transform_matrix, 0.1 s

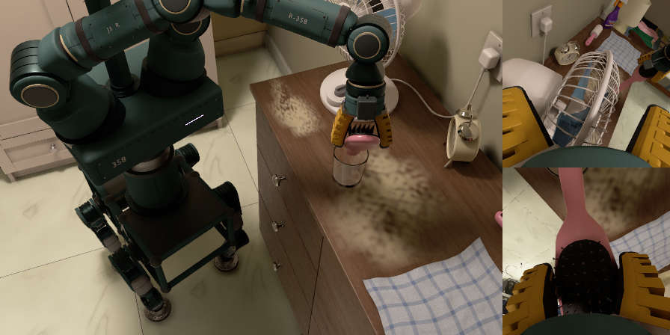R 591 223 229, 25 -18 -95, 70 71 5, 60. L 304 495 390, 84 -5 -54, 9 -97 23, 87. Camera 972 -323 926, -51 38 -77, 62 78 -3
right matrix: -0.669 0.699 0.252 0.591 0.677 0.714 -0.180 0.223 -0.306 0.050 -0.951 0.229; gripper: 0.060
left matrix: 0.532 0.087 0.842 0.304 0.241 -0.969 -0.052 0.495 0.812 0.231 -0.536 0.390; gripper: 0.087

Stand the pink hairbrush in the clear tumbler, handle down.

right matrix: -0.665 0.698 0.266 0.582 0.673 0.714 -0.192 0.233 -0.324 0.051 -0.945 0.200; gripper: 0.041
